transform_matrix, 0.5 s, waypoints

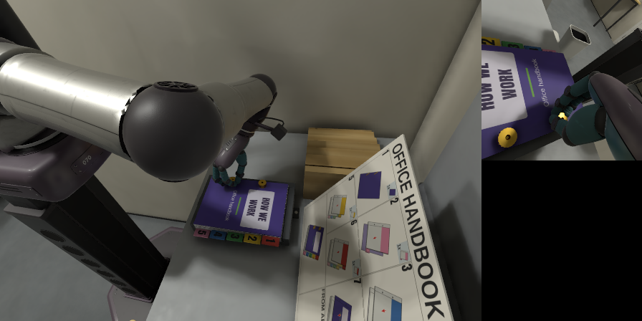R 353 130 61, 0 -1 -100, -67 -74 1, 1, tips 21 41 122, 23 52 123, 4 62 125, -10 43 56, -22 42 51. Base. Camera 535 -267 586, -25 64 -72, 97 22 -13
matrix: 0.738 -0.675 -0.005 0.353 -0.675 -0.738 -0.008 0.130 0.002 0.009 -1.000 0.061; gripper: 0.001; thumb: 0.021 0.041 0.122; index: 0.023 0.052 0.123; middle: 0.004 0.062 0.125; ring: -0.010 0.043 0.056; little: -0.022 0.042 0.051
base: 0.000 0.000 0.000

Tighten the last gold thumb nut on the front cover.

matrix: 0.742 -0.670 -0.006 0.351 -0.670 -0.742 -0.005 0.131 -0.001 0.007 -1.000 0.062; gripper: 0.019; thumb: 0.011 0.029 0.123; index: 0.024 0.062 0.124; middle: 0.004 0.070 0.125; ring: -0.010 0.043 0.057; little: -0.021 0.042 0.051
